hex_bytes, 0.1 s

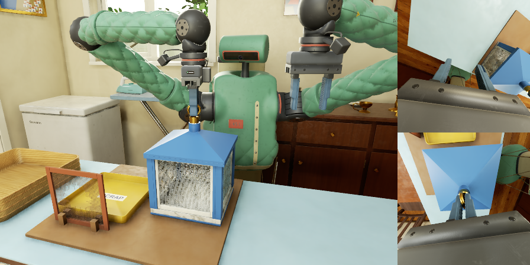R -14 165 713, 0 100 0, 11 0 99, 8. L 259 133 630, 0 100 0, -100 0 4, 56. Camera 455, 0 30 95, 100 1 0

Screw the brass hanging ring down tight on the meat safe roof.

7FF8008007FE7FD808ABB8007FF8008008008007D0
